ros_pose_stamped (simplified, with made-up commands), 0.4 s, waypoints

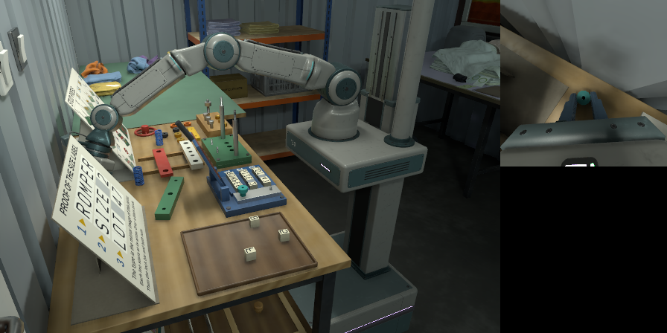R 838 0 29, 44 27 -85, 53 -85 0, 26. Base. Camera 760 981 569, -34 -82 -46, -92 39 -1
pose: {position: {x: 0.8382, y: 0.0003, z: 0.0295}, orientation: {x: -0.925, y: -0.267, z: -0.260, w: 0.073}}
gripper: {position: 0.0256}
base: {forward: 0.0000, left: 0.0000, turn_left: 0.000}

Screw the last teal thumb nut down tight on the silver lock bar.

pose: {position: {x: 0.7864, y: -0.0056, z: 0.0548}, orientation: {x: -0.857, y: -0.439, z: -0.269, w: 0.024}}
gripper: {position: 0.0002}
